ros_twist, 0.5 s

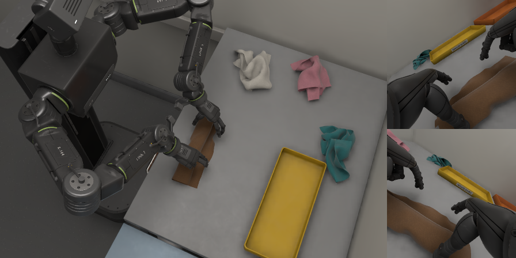R 494 -55 904, 0 21 -98, 100 0 0, 81, tips 13 -11 103, 20 89 104, 5 89 105, -8 34 56, -18 33 50. L 495 68 904, 0 -21 -98, -100 0 0, 81, tips 12 10 103, 20 -89 104, 5 -90 105, -9 -34 55, -18 -33 50. Base. Camera 739 -562 2172, -20 42 -88, 91 41 -1

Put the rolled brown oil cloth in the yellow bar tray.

right_twist: {linear: {x: 0.004, y: 0.001, z: -0.046}, angular: {x: 0.00, y: 0.00, z: 0.00}}
right_gripper: {position: 0.081}
right_thumb: {thumb_x: 0.000, thumb_y: 0.000, thumb_z: 0.000}
right_index: {index_x: 0.000, index_y: 0.000, index_z: 0.000}
right_middle: {middle_x: 0.000, middle_y: 0.000, middle_z: 0.000}
right_ring: {ring_x: 0.000, ring_y: 0.000, ring_z: 0.000}
right_little: {little_x: 0.000, little_y: 0.000, little_z: 0.000}
left_twist: {linear: {x: -0.014, y: 0.000, z: -0.044}, angular: {x: 0.00, y: 0.00, z: 0.00}}
left_gripper: {position: 0.081}
left_thumb: {thumb_x: 0.000, thumb_y: 0.000, thumb_z: 0.000}
left_index: {index_x: 0.000, index_y: 0.000, index_z: 0.000}
left_middle: {middle_x: 0.000, middle_y: 0.000, middle_z: 0.000}
left_ring: {ring_x: 0.000, ring_y: 0.000, ring_z: 0.000}
left_little: {little_x: 0.000, little_y: 0.000, little_z: 0.000}
cmd_vel: {linear: {x: 0.000, y: 0.000}, angular: {z: 0.000}}
